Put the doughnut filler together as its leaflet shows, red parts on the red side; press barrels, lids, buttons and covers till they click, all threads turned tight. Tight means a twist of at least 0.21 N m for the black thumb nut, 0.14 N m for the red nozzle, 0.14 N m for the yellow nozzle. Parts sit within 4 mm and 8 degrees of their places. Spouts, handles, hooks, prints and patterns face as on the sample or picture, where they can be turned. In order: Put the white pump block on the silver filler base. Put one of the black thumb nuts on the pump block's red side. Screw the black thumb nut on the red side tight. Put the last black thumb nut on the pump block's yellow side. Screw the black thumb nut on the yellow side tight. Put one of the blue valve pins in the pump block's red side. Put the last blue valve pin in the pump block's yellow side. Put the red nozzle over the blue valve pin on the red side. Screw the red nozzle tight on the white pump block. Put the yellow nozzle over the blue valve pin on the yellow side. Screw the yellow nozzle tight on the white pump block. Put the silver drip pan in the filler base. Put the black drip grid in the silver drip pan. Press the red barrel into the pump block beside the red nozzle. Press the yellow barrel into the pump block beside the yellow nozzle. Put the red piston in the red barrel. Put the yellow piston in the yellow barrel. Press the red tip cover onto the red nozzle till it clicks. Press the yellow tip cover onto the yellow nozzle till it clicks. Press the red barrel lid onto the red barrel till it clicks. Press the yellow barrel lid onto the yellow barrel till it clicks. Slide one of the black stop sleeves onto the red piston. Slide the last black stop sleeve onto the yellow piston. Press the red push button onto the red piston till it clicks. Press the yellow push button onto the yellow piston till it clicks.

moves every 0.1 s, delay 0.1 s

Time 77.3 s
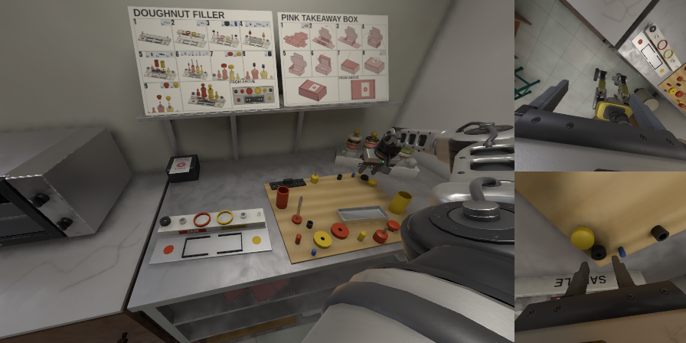C536 R618610400505593537401500514041e598536314 L416506256500600500580500561110e405476189 E462536

R500500500
hold
R500501500
R500505499
R500509499
R500512499
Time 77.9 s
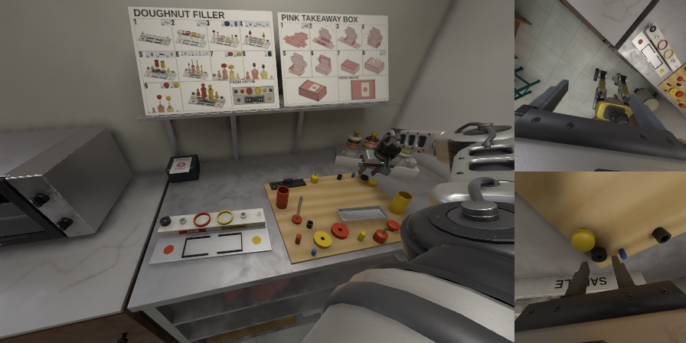C536 R618612400505593537401499514041e597536314 L416506256500600500580500561110e405476189 E462536

R500513499
R499510500
R499506500
hold
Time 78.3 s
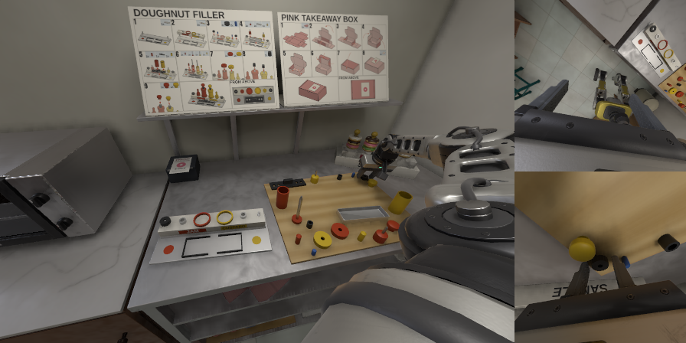C536 R618616400505593537401500514041e596538315 L416506256500600500580500561110e405476189 E462536

R500501500
R500500500500500500460
hold
hold
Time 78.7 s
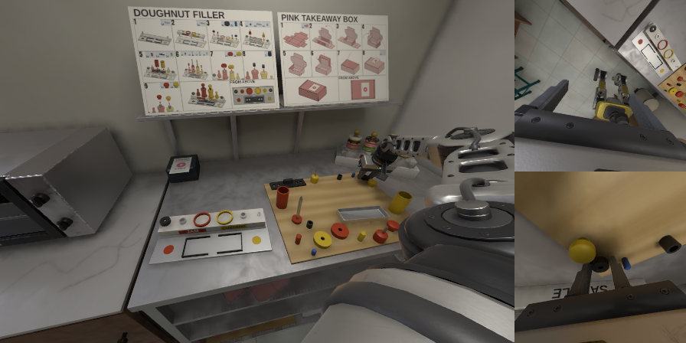C536 R618616400505593537401500514027e596538315 L416506256500600500580500561110e405476189 E462536

hold
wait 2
R500491500500498500500
R498482499500494500500
R493477497500489500500
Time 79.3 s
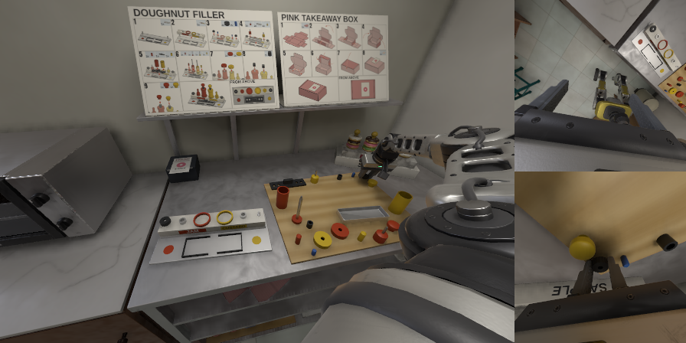C536 R618612399504593537401500511027e598536314 L416506256500600500580500561110e405476189 E462536

R488476495500484500500
R482477493500481500500
R478481490500481500500
R475485489500481500500
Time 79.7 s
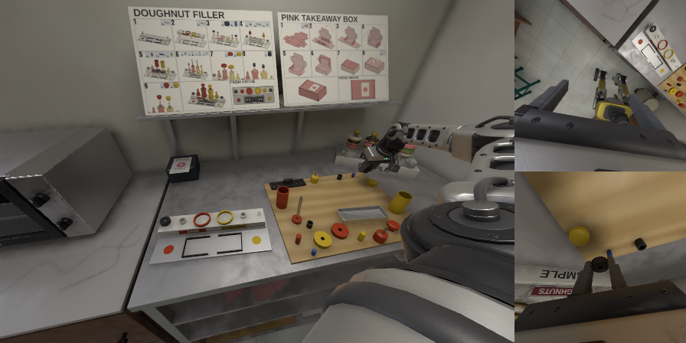C536 R610603396494593537401500484027e602531308 L416506256500600500580500561110e405476189 E462536

R474488488500481500500
R473490488500481500500e508497489
R472492487499481501500
R472493487499481501500
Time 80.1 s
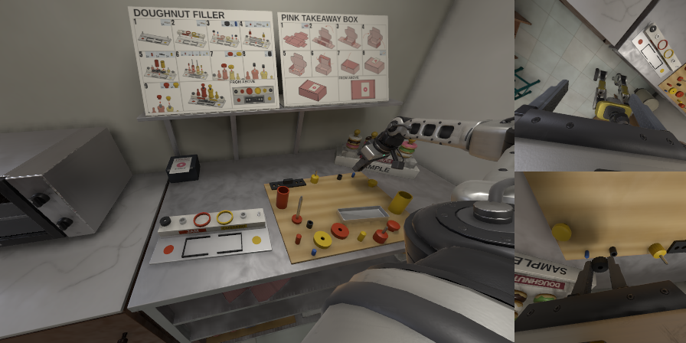C536 R598598391484593534410500456027e606528303 L416506256500600500580500561110e405476189 E462536

R472494487500481500500
R471495487500481500500
R472496486500481500500
R472497487500481501500
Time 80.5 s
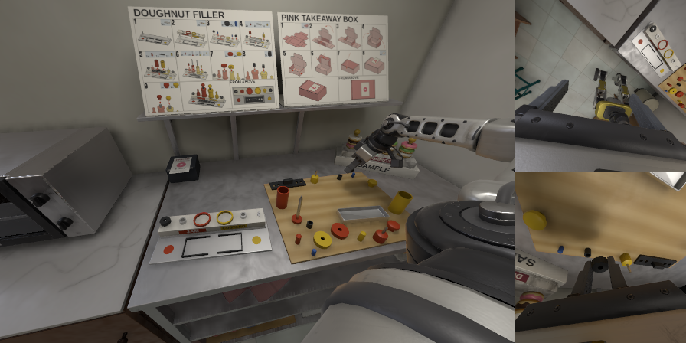C536 R586596385475593528426501432027e607527300 L416506256500600500580500561110e405476189 E462536

R472497487500481501500
R471498486499481500500
R472498486500481500500
R471499485500481500500
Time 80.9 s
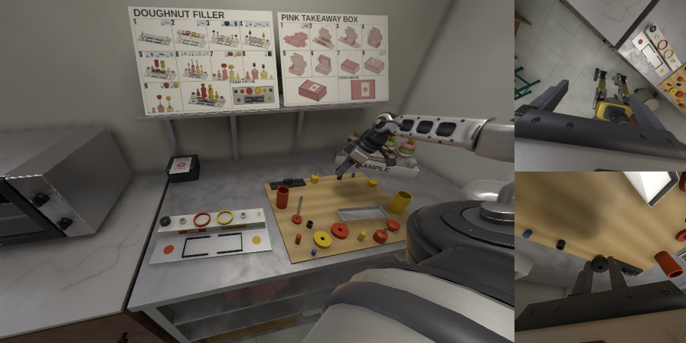C536 R573595379468593519449500414027e607527300 L416506256500600500580500561110e405476189 E462536

R470499485500482500500
R469499484499482500500
R468499484499481500500
R468499484500481500500
